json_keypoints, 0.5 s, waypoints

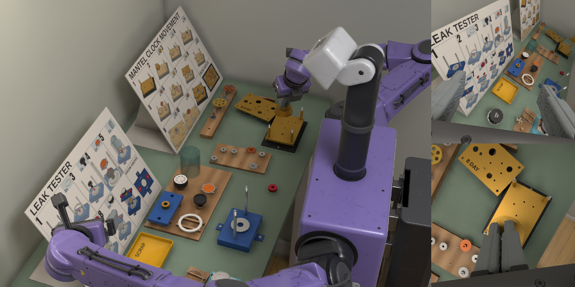R 270 -557 152, 24 -33 -91, -84 -54 -2, 6. L 562 193 343, 19 -85 -50, -94 -30 16, 94. Base. Camera 51 1129 1461, 19 -73 -66, -97 -24 0
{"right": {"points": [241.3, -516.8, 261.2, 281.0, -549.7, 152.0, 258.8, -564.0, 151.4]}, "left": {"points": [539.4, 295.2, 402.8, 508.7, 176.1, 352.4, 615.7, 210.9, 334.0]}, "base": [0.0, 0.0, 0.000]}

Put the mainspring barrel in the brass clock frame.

{"right": {"points": [240.7, -517.4, 227.5, 277.5, -552.0, 118.2, 260.6, -562.8, 117.8]}, "left": {"points": [539.9, 295.0, 402.6, 509.2, 176.0, 352.2, 616.2, 210.7, 333.9]}}
